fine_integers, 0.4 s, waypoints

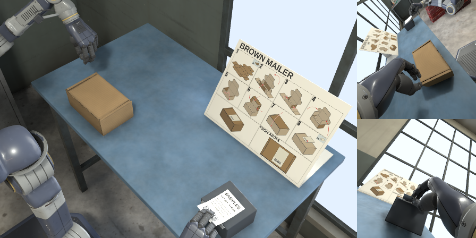R 393 -517 890, 91 22 -35, 37 -5 93, 0, tips 15 42 123, 23 53 125, 6 53 125, -10 41 57, -22 41 52. L 478 188 962, 0 3 -100, -11 99 3, 11, tips 15 -34 124, 24 -60 125, 7 -59 125, -10 -41 66, -21 -39 59. Base. Camera -9 -850 1864, 45 49 -75, 74 -67 0
39305,-51702,88983,14472,15963,12352,0,1494,4221,12348,2316,5285,12479,625,5314,12460,-970,4100,5691,-2157,4136,5190,47756,18806,96246,1666,-31339,-507,1082,1509,-3375,12431,2364,-5966,12530,661,-5948,12494,-970,-4060,6596,-2143,-3925,5949,0,0,0

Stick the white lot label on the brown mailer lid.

40125,-51256,93664,14465,15958,12343,0,1697,5603,11811,2180,4695,12190,523,4543,12039,-1016,4339,5562,-2175,4186,5056,47720,18807,96273,1665,-31345,-507,1046,1521,-3404,12390,2370,-5985,12536,625,-6011,12502,-1050,-4059,6606,-2157,-3947,5958,8,-25,-4
